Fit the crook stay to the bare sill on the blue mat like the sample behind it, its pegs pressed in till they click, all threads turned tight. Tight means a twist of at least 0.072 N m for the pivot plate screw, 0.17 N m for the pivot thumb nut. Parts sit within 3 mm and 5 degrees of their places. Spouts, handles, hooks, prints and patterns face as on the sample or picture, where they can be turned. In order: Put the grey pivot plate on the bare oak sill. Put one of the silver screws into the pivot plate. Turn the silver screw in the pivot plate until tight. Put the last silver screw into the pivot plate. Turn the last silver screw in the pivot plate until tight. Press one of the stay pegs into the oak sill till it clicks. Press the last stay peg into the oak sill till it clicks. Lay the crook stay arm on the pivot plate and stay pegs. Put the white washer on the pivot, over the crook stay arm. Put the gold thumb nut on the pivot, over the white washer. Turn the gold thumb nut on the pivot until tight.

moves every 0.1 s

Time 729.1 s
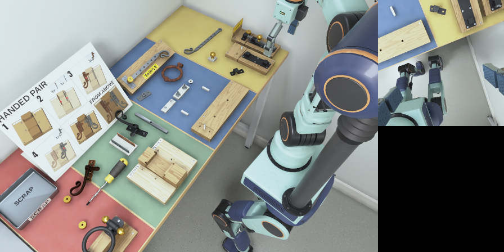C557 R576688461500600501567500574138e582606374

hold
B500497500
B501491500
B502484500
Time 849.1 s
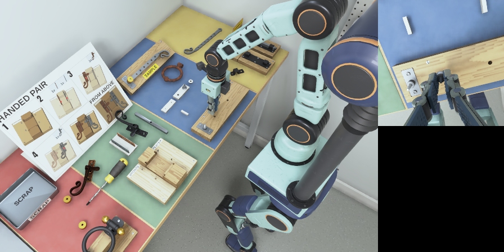C557 R520742431500600500558500581012e569608396

R506507498
R505508498
R503509499
R501509499
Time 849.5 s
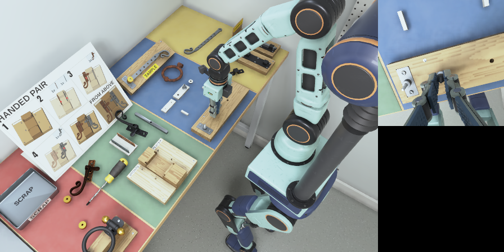C557 R522746431500600500558500581012e568609397

R500509500
R500509500
R500510500
R500511500
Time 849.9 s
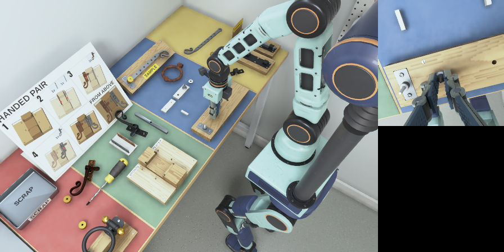C557 R522748431499600500558500581012e566609398

R500513499
R500515499
R500513500
hold
hold
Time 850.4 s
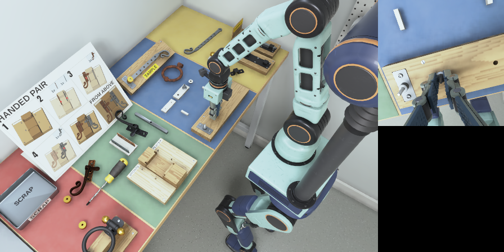C557 R522749431499600500558500581012e565610399

R500510500
R500507500
R500504500
R500501500500500499513
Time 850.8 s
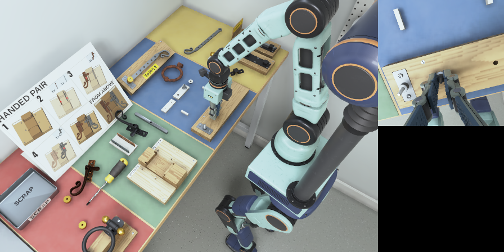C557 R522749431499600500558500581012e565610399

hold
hold
hold
R500500499
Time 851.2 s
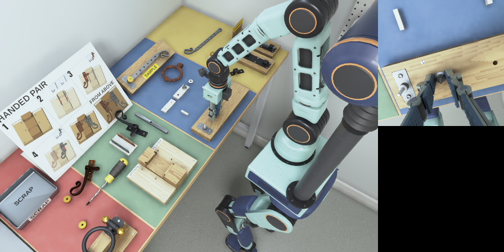C557 R522749431500600500558500581025e565610399

R500496499
R500490500
R500479501
R499471501500500500496
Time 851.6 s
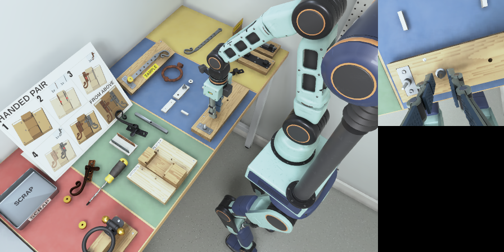C557 R522743431500600500558500581025e569608396

R494473507
R488480515
R480490526
R474497533
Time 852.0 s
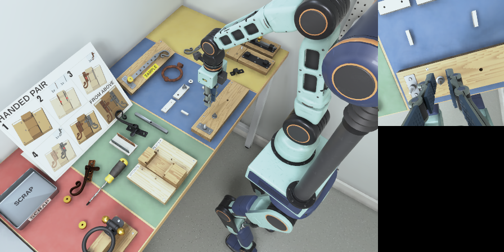C557 R516735439500600500558500581021e570608396

R470501538
R468501541
R468501542
R469500541
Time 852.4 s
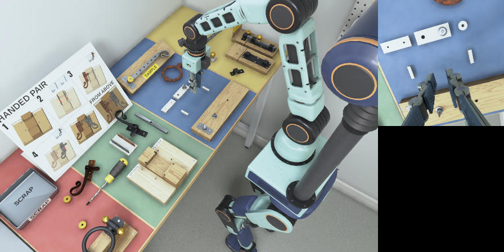C557 R502735457501600500558500581021e557614407

R470501539
R474504534
R482512524
R489519515
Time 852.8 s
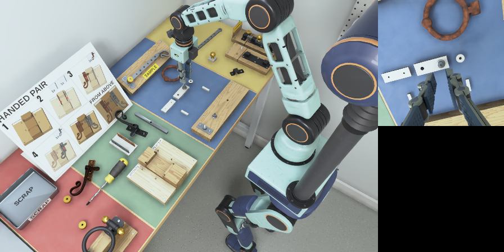C557 R493739470501600500558500581021e547622418

R494518506
R498513501
R500506499
hold
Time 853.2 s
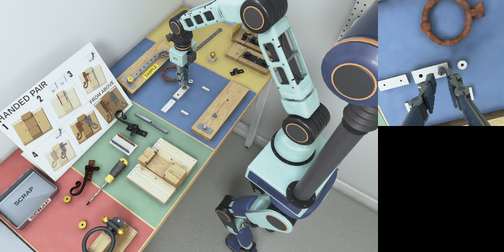C557 R492743470500600500558500581021e545625420

R500500500
hold
R500501500
R500505500
R501510500
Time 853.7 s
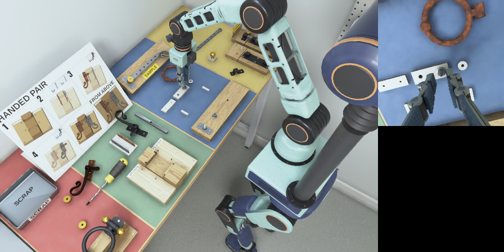C557 R492745470500600500558500581021e545625420

R501513500
R500515500
R499514500
R500511500
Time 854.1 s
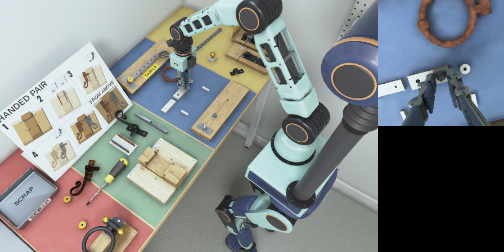C557 R492751470500600500558500581021e543627422

R500506500
hold
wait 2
R500500500500499500478
hold
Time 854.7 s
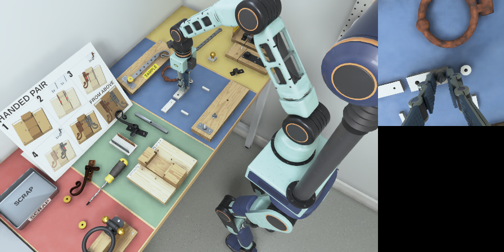C557 R492752470500600500558500582021e542628423

hold
hold
hold
hold
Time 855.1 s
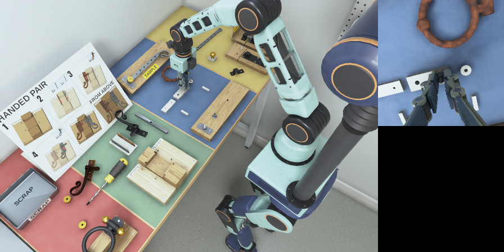C557 R492752470500600500558500582012e542628423

R500497500
R500493500
R501484499
R504474498
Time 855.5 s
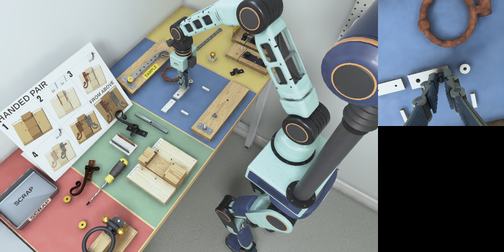C557 R492749470500600500558500582012e543626422

R511469496
R522471491
R533480486
R542490483
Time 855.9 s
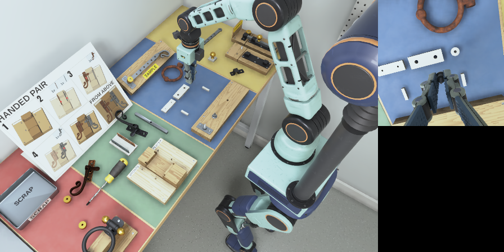C557 R500737467500600501558499582012e553618415

R547497481
R547499480
R547500481
R545500482
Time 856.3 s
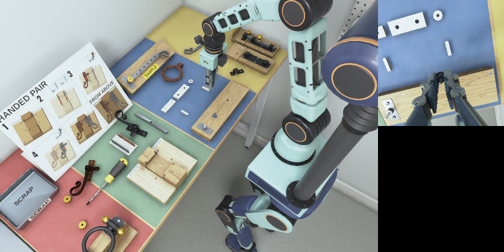C557 R521736458499600501558500582012e566611405

R538503485
R528507488499500499500
R516511493
R507512497
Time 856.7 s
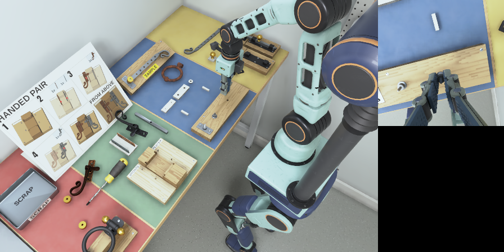C557 R533739453500600500558500582012e571609401

R502509499
R500504500
hold
R500500500
hold
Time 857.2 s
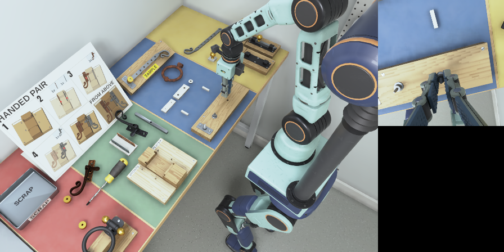C557 R534741453500600500558500582012e570609402

R501502499
R504504498
R505507497
R505509497
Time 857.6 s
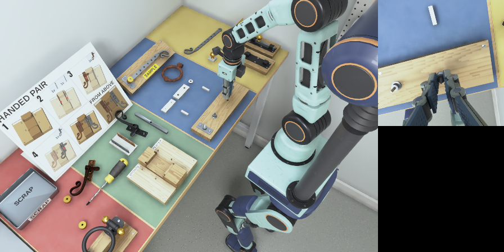C557 R535744452500600500558500582012e570609403

R504510498500501500500
R502509500
R500508500
R500509500
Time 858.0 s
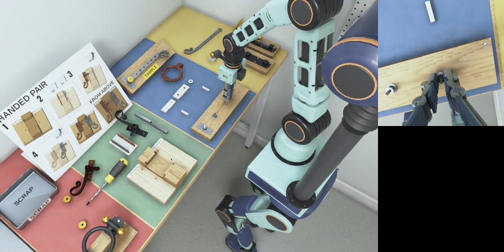C557 R536747451500600500558500581012e569610405

R500510500
R500512500
R500513500
R500515500
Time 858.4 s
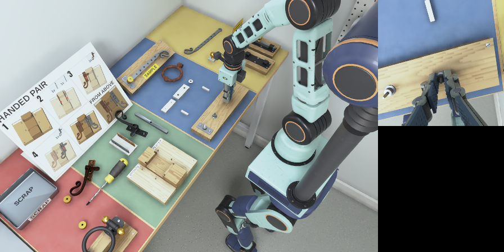C557 R536749451500600500558500581012e568611406

R500514500
hold
hold
R500510500
R500507500
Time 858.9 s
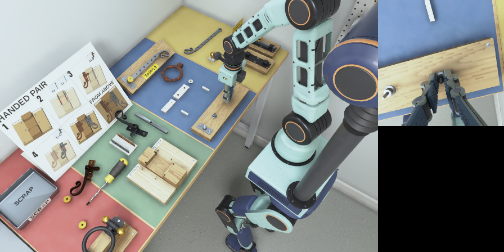C557 R536749451500600500558500581012e567611406

R500504500
R500501500500500500513
hold
hold
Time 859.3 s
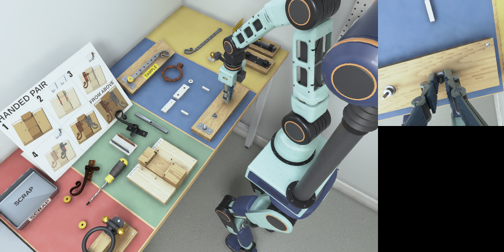C557 R536749452500600500558500581018e568611406

hold
R499500500
R499495500
R500488500
